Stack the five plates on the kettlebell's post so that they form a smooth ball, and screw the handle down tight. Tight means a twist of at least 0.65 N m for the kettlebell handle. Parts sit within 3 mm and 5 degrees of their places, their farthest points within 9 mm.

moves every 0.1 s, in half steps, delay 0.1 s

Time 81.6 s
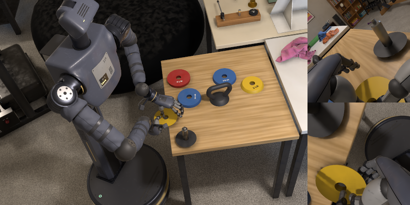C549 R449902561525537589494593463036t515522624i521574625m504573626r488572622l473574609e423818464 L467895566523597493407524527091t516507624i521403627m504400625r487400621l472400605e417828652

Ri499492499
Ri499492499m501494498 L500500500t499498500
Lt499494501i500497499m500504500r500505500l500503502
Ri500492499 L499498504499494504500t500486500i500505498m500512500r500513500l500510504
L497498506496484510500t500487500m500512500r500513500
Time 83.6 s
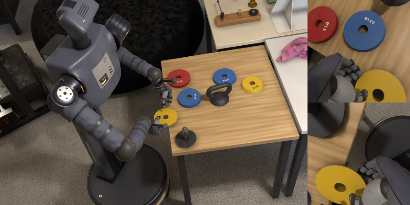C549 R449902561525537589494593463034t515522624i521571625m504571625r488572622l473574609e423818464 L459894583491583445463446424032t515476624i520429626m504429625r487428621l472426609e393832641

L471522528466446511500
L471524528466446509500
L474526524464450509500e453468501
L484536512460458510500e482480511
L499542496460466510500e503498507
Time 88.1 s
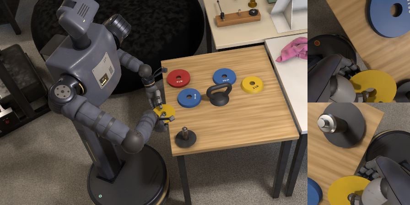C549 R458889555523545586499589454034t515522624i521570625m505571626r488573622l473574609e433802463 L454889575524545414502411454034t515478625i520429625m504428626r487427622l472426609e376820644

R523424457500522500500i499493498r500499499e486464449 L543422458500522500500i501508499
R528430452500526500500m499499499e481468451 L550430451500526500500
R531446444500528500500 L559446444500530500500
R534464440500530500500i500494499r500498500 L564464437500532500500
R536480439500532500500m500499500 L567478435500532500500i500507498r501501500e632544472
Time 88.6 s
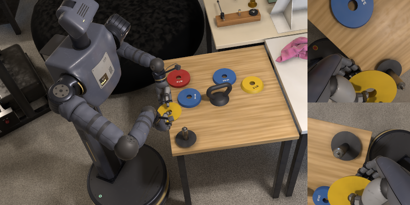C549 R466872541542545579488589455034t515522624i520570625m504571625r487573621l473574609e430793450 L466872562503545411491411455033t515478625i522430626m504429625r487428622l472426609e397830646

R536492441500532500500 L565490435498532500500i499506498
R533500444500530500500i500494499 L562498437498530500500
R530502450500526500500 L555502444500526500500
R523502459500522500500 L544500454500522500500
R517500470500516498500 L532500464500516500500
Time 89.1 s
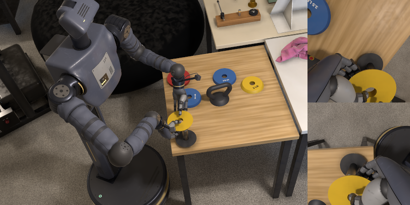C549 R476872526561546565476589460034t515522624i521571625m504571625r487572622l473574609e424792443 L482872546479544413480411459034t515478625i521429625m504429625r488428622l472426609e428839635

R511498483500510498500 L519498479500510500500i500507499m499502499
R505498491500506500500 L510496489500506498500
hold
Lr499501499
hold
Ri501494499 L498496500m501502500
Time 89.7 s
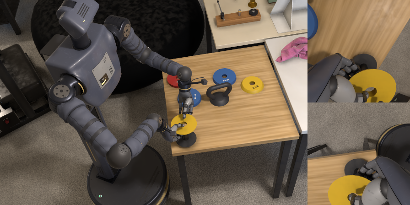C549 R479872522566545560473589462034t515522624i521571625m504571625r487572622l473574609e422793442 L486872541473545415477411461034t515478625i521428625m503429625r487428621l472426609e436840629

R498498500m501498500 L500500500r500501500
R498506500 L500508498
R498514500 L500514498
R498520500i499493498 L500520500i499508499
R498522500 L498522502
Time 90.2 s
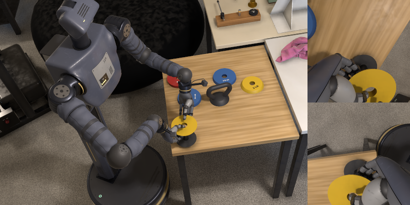C549 R479875522566545560474589462034t515522624i522572626m505571626r487572622l473574609e422794442 L486875541473545415477411461034t515478625i521428625m504429625r487429621l472426609e436840629

R498522500 L498522502r501500500
R498520500 L498520500i500508498m500502499
R498524502m499499499 L498522500
R498530500r501500500 L498530502m500500499
R498538500r501500500 L500538502
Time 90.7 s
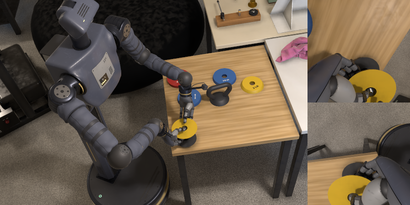C549 R479882522566545560474589462034t515522624i521571625m504571625r487572622l473574609e422798444 L486882541473544415477411461033t515478625i521429625m504429625r488428621l472426609e434841628

R498542500r500499500 L498544502m500501500
R496544497i499494499r499500500 L498544502m500501500r499500500
R496536499 L498536502
R498526498 L494532497t501494499m500501500
R497516495r500499500 L493524495t501487499
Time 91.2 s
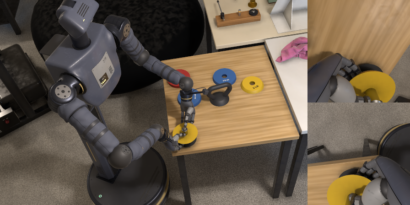C549 R479893522566545560474589462034t515522624i521571625m504571625r487572622l473574609e421805448 L487892542473543414477410463046t515490625i521429625m504428625r487428621l472426609e433841627

R495508493 L493518495t501481498
R494502489 L492514497t501476498
R492502487 L492512501t501471497i500506498
R490504486 L493514507t501468497
R490504488i501495499m501500500 L497508506t500491499
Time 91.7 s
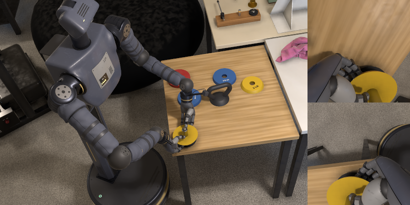C549 R478896520566545560474589462034t515522624i520571625m504571625r487572622l473574609e420806448 L486895542472543414478410462031t516474623i521428625m504428625r487428621l472426609e432842627

R491504491 L500502512t499506502
R491504493 L500504514t499510502i500507499
R491508493i500496500 L502506514
R493506493i500498500m500499500 L503506517
R492502489e485506490 L503502517t500502500m499499500
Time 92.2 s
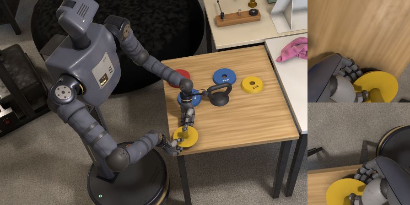C549 R476897518566545560474589462033t515522624i521567625m505572625r487572622l473574609e418807446 L487898545473545415477411461032t515476624i521429625m504429625r487428621l472426609e432841627

R483496479i499501500e479500481 L501496522m500499500
R483494477i500503500 L499494522i500501500
R492496487i500504500 L500496514i500495501
Li500494501
Li500495501
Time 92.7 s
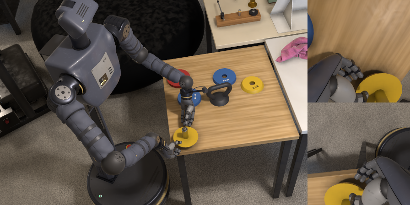C549 R473897514566545560474589462033t515522624i521570625m505571625r487571622l473574609e414806443 L487897550473545415477411461032t515478624i521433625m504428625r487428621l472426609e431840631

hold
R498496500 L500494500t500507500i500491500m500493500r501493500l500493500
R496488497 L499482504t500516500i500484500m500484500r501485500l500484500
R491480493498500500500 L503470519507502497500t500523500i500477500m500479500r501482501l501482498
R483476489494502499500 L506464541518508487500t500522500i500479500m500479500r500479500l501484496
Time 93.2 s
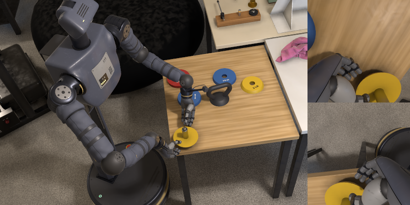C549 R473895514566545560474589462034t515522624i521571625m505571625r487571622l473574609e414806442 L487894551473545415477411460054t515487625i521418626m504418625r488418622l472414610e431840631

R476472486488502498500 L509470558532514477500l500490496
R467468481482502497500 L510484568543520470500l499493497
R458470473476502498500 L513494573548524465500l499495498e522468544
R451478462466502499500 L515496575548526463500r500499500
R455484452458502498500 L515496575548526463500
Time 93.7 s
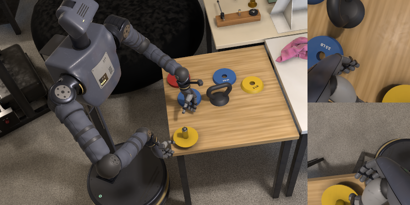C549 R464888508567554551474582448034t515522624i521571625m505571625r487571622l473574609e411802437 L490890569477578441448439440090t515506624i521401625m504401625r488401622l472401605e435833642

R466486446456504497500 L513492573549528461500
R479490440456504497500 L513490571547530461500
R494492434456504495500 L516488569545532460500
R506496432458502496500 L516484567543534460500
R514498437464502498500 L514482565541534460500e503456543
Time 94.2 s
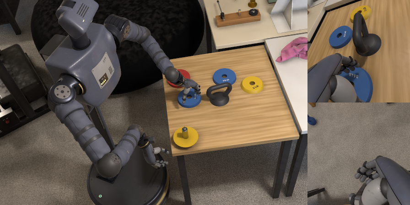C549 R458885491570567524475556421034t515522624i521571625m505571625r487571622l473574609e412800437 L495889590500599484418491443090t515506624i521401625m504401625r488400622l472401605e436825652

R518498448472504498500 L513488559538534463500
R517500458478504499500 L512500550533530467500
R513500466482502499500 L510514538524522475500
R510500473486500500500 L507524521512512488500
R507500483492500499500 L505522509505504495500
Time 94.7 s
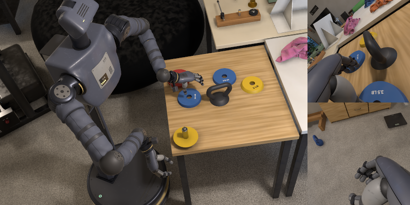C549 R462885478571570508474537411034t515522624i521571625m505571625r487571622l473574609e415799438 L499889604527596509409529469090t515506624i521401625m504401625r488400622l472401605e436816661

R503500492
hold
L500500500
hold
L502504500500502500500
L506514501500506500500
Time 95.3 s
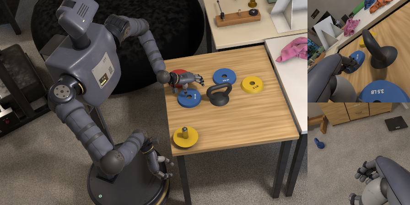C549 R463885476572570506474535410034t515522624i521571625m505571625r487571622l473574609e415799438 L500891605529595510409530470090t515506624i521401625m504401625r488400622l472401605e435817660

L512524502500510500500
L516534502498514500500
L512536500498514500500
L503530494500510502500
L495520483500512502500
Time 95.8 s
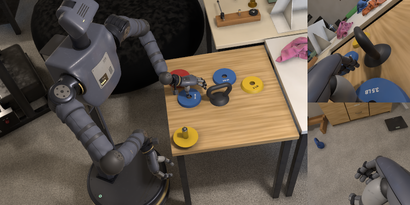C549 R463885476572570506474535410034t515522624i521571625m505571625r487571622l473574609e415799438 L503899605529595506407530480090t515506624i521401625m504401625r488400622l472401605e436818659

L486510474500518502500
L475502464499524504500e510492504
L466502448499532506500t503503500
L456502428497536506500t506508499
L446502415497536508500t511512499
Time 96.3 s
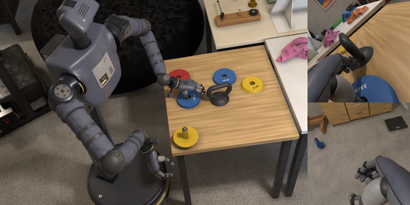C549 R463885476571570506474535410034t515522624i521571625m505571625r487571622l473574609e415799438 L498901596527596501404527501080t506496625i521401625m504401625r488400622l472401605e437817659

L441502408499532506500t514514498
L439502410499522504500t516515498e492532474
L440500420497512504500t517515497e486534472
L440500440496506501500t519513497e479530477
L445500461t518511497
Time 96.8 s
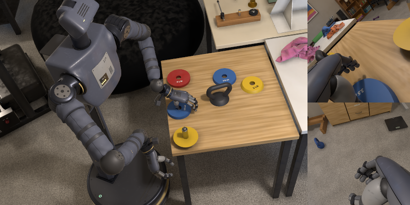C549 R463885476571570506474535410034t515522624i521571625m505571625r487571622l473574609e415799438 L485901576524597495406524523089t510505624i521401625m504401625r488400622l472401605e436822655

L447500478498498502500t516510497
L451500488
L460500498t511509497
L472496500
L482488499t507510498
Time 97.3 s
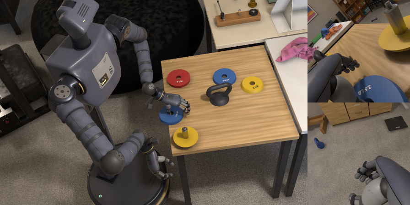C549 R463885476571570506474535410034t515522624i521571625m505571625r487571622l473574609e415799438 L475901573524597494406525523089t522505624i521401625m504401625r488400622l472401605e431825653

L492476497t505510498
L496464497t504509498
L496466499t501507498
L500480502t494498500
Lt490493502
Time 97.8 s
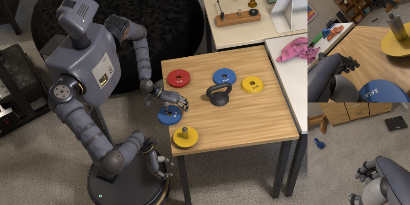C549 R462885476572570506474535410034t515522624i521571625m505571625r487571622l473574609e415799438 L474894572523597494406524522096t525515622i521401625m504401625r488400622l472401605e431823656

L502500500t492492502
Lt495495501
L494500501500500498500t498491500i500507500m500507500r500507500l500506503
L483500503499500494500t499488500i500512500m500512500r500512500l500510504
L466502509498500490500t500489500i500511500m500512500r500512500l500510504
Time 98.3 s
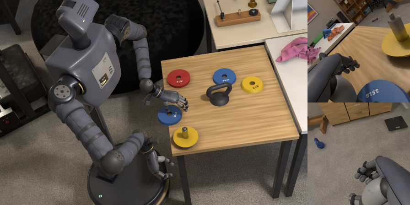C549 R463885476572570506474535410034t515522624i521571625m505571625r487571622l473574609e415799438 L473894573524597494406525522083t515503625i521405626m504404625r488404622l472404606e431823656

L443502513497500481500t500489500i500511500m500512500r500512500l500510502e463498506
L424502519494500475500t500497500i500501500m500501500r500506500l500505501e448500506
L414502521492500470500t500483499i500508499m500504499r500505500l500505500e439502503
L416510519493500469500t500496500i500504500m500504500e440508495
L431518516493500465500t500497500m500505500r500502500e447518480
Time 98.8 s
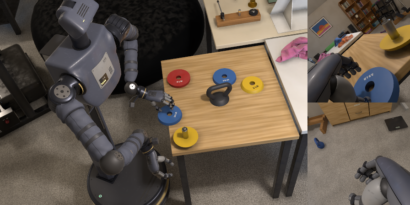C549 R463885476572570506474535410034t515522624i521571625m505571625r487571622l473574609e415799438 L456894577544589490413545520054t515486624i521418625m504416625r488418622l472416610e420823657

L450530510491500464500t500489499i500507500m500505500
L469538507491500464500t500501500i500500499m500501500
L485540504493500467500i500499500
L496534497494500473500
L507526493495500481500m500499500
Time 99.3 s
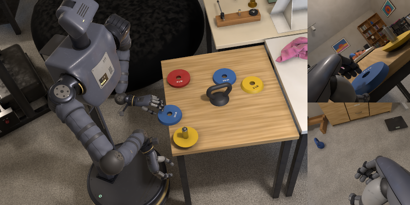C549 R463885476572570506474535410034t515522624i521571625m505571625r487571622l473574609e415799438 L447902579570570484432572516049t515485624i521421625m504420625r488419622l472417609e409830648

L520516491496500487500
L526510490499500492500
L524508492499500496500
L515504494498500498500
L507502497500500498500
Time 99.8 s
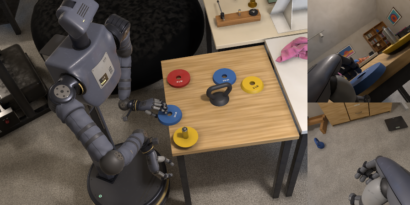C549 R463885476572570506474535410034t515522624i521571625m505571625r487571622l473574609e415799438 L453906576576562482440579514051t515486624i521420625m504420625r488419622l472417609e409836641

L502500498
hold
hold
Lt500495500i500505500m500505500r500505500l500504500
hold
Lt500495500i500505500m500505500r500505500
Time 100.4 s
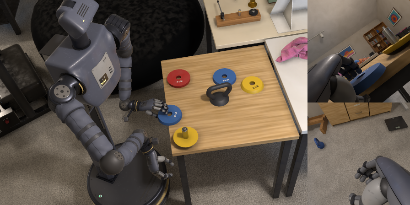C549 R463885476572570506474535410034t515522624i521571625m505571625r487571622l473574609e415799438 L453906576577561482440579514047t515484624i521422626m504422625r488421622l472419610e410836640

Lt500496500i500506500m500505500r500505500l500504500
Lt500496500i500505500m500505500r500505500l500504500
Lt500496500i500506500m500505500r500505500l500504500
Lt500496500i500506500m500505500r500505500l500504500
Lt500501500i500506500m500505500r500505500l500504500
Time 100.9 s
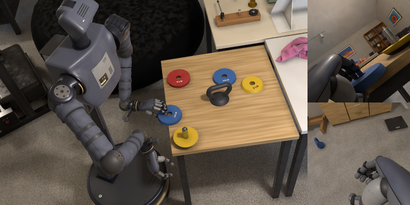C549 R463885476572570506474535410034t515522624i521571625m505571625r487571622l473574609e415799438 L453906576577561482440579514034t515479625i521430626m504430625r488429622l472425609e410836640

L502494500501500504500i500501500m500505500r500505500l500504500
L502488500503500509500t500495499i500504499m500501500r500506500l500507500
L506476501504500515500t501481496i500507498m500501499l500508500
L510464498505498521500t502470492i499513496m500504498
L519452497506498525500t502467491i499513496m500506498
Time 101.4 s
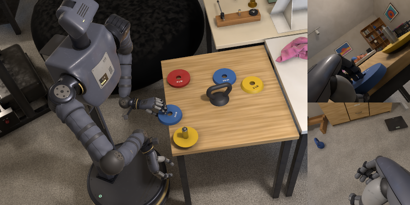C549 R463885476572570506474535410034t515522624i521571625m505571625r487571622l473574609e415799438 L454903576571568484434573516029t516479624i521437625m504434625r488437622l472434610e410834644

L523446493507500531500t502474492i499514495m500505498r500501500
L530446492507500535500t501479494i500515495m500506498
L536448491507500535500t501482495i500516495
L540454490509500536500t501482494
L546458489509500536500t501480493i499513495m500502499
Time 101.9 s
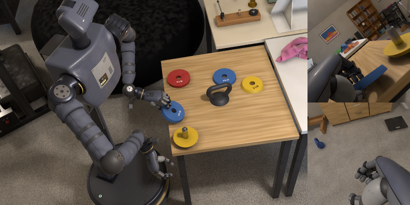C549 R463885476572570506474535410034t515522624i521571625m505571625r487571622l473574609e415799438 L460891575549587489416550519017t516470623i521439624m504438623r488438622l472436609e416824656

L550462488507500535500e557484513
L553468486507502533500
L555476486509502534500
L559482487509500536500t502478493i500514495m500503500r500501500l500501500
L559488487509500536500i500515495m500504500r500504500l500504500
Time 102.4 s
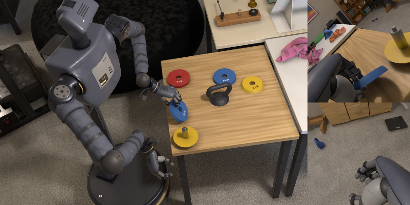C549 R463885476572570506474535410034t515522624i521571625m505571625r487571622l473574609e415799438 L472883572519598495405520522015t515469623i520440624m504439623r488438622l472436609e429821658

L561494487509500536500
L561504487510500538500
L560512489510498538500t502477492
L558522489510498540500r500504498
L556528489510500540500
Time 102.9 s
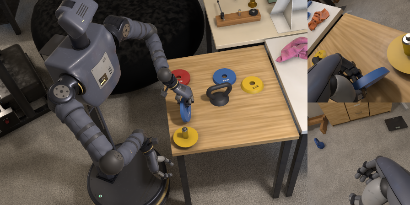C549 R462885476572570506474535410034t515522624i521571625m505571625r487571622l473574609e415799438 L486881568487599503404487523013t515470623i521442623m504441623r488441622l472440609e446821652

L552530490512500540500
L548534491512498540500
L542540492510498540500
L537546494510500540500
L533550493510500540500
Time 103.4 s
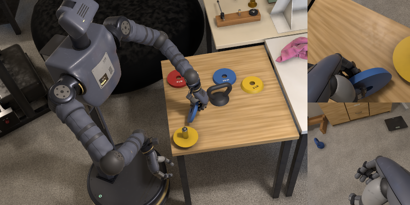C549 R463885476572570506474535410034t515522624i521571625m505571625r487571622l473574609e415799438 L500886565454588510414453521012t515468623i521442624m504441623r487442621l472440609e460824638

L527552494510498538500
L517548497511498534500t503481493i499515494m500504498l500501499
L515536496508500526500t502483494i499518493
L513518496505500517500t500485495i499521492m501506497
L506510499505500509500
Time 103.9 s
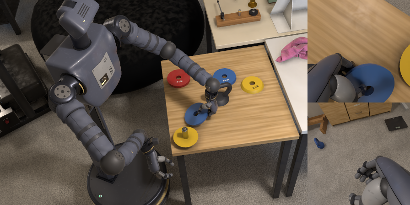C549 R463885476571570506474535410034t515522624i521571625m505571625r487571622l473574609e415799438 L506896564429569516433428516011t517464622i520437625m504438625r487440622l472438609e470826619

L500506500
hold
L496500501500500498500
hold
hold
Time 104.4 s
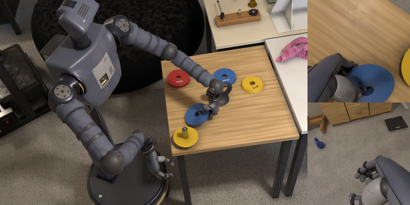C549 R463885476571570506474535410034t515522624i521571625m505571625r487571622l473574609e415799438 L507897564427566517436425516012t516465622i520438625m504439624r487440622l472438609e471826615

R497500508502498500500 L499504496499496494500t500488497i500515495m500505498r501504499l501502500
R496500516504496503500 L502506490496492489500t500496499i500505498m500502499r500501500l500501500
R494498525508494503500 L505508491492492485500t500501500i500499500m500499500r500499500l500499500
R495498534512494504500 L511512496491492480500t501501499i500497500m500497500r500498500l500498500
R493500543516492504500 L512510498489492480500t501501499i500497500m500496500r500496500l500497500
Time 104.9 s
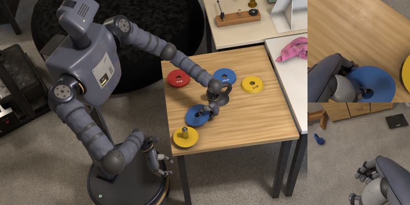C549 R462885480570571511476538411034t515522624i521571625m505571625r487571622l473574609e415799438 L508899562431571511431430517018t515469623i520435626m504438625r487439622l471436610e470827616

R492500553519488505500 L512508500489494480500t501501499i500499499m500495500r500496500l500497499
R488502563523486506500 L510502502493496481500t501511501i500492499m500488500r500487499l500489500
R487502571525484508500 L504498499495498479500t500524502i500483499m500483501r500480499l501479499
R486504575525484508500 L504496499496500475500t500531501i500473498m500475500r500472498l501474498
R488506575527484508500 L508498499494500473500t499526500i501469497m500467498r501469497l500478495e485498532
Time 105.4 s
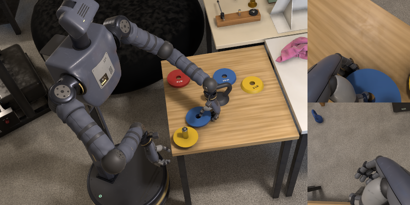C549 R459886498563570533483554417034t515522624i521571625m505571625r487571622l473574609e416799439 L511901561444583503419444519048t516486624i520421625m504423625r487421622l471417610e466828622

R490510575527482508500 L512504500494500473500t499515500i501471496m500470497r501482498l501488496
R492510576527482508500 L512512500494500475500i501476495m500474496r501487498
R493512574527484508500 L510510500495500479500i501484495m500481497r500494500l501498499
R493516574525484508500 L506502501497500481500i501496499m500484498r500500501
R490518575525482508500 L499490504495500479500i500511504r500504502
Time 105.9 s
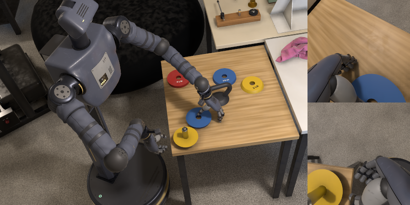C549 R456888519551563558490572431034t515522624i521571625m505571625r487571622l473574609e418802443 L515900560466594498408467522096t515506624i521385620m504390622r488395620l472401605e461828629

R491520573525482508500 L493478503493500477500i500514505m500503502
R489522573525484508500e504524525 L491478503497498481500i499512504m500513504
R489524573525484508500 L491486505500496484500m500515504
R489526573525484508500 L489488504500494476500m500511502
R494530568525484508500 L485484508501492466500i500501500
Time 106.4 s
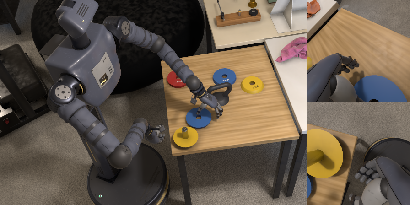C549 R453894540536550579494586449034t515522624i521571625m505571625r487571622l473574609e420808450 L514896561484599495403486520092t515506624i521400625m504397625r488400622l472400605e456828635

R499532557521488507500 L478474511501490454500
R509532544516490504500 L472466514500490447500
R513530532510492504500 L469472515501490452500
R515526523506496503500 L475482516502492460500e442514511
R516520513504498501500 L486502510502494476500
